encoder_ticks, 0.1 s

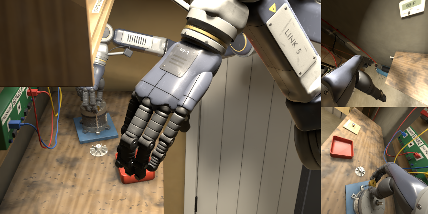R joints 80 62 -58 66 84 -88 -64, 452 -503 979, -1 0 -100, 76 65 -1, 16, tips 15 29 124, 24 60 126, 6 60 125, -10 40 59, -22 40 54. L joints 23 104 -28 51 33 -109 27, 627 279 1352, 4 -9 -100, -93 -36 -1, 96, tips 15 12 123, 21 -106 124, 4 -106 125, -13 -107 122, -28 -104 102. Torso joints 632. Base. Camera 851 721 1678, -40 -78 -48, -89 46 0
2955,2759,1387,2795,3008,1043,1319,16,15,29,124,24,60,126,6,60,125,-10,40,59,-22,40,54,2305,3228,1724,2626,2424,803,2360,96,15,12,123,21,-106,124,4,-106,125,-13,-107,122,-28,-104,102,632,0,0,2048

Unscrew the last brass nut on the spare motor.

2914,2796,1381,2709,3059,985,1178,17,15,28,124,24,62,126,6,62,125,-10,41,60,-21,40,55,2305,3229,1724,2627,2424,802,2360,96,15,12,123,21,-106,124,4,-106,125,-13,-107,122,-28,-104,102,632,0,0,2048
